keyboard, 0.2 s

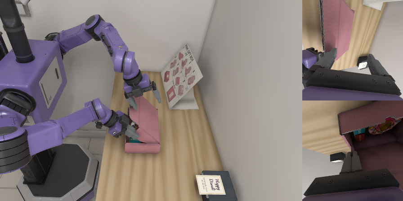R 1 717 550, 74 67 1, 3 -4 100, 5. L 38 583 613, 44 90 2, 90 -44 2, 94. Base. Camera 840, 6 68 73, 100 -10 0

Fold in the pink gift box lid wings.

R> x5 L> a3 f2
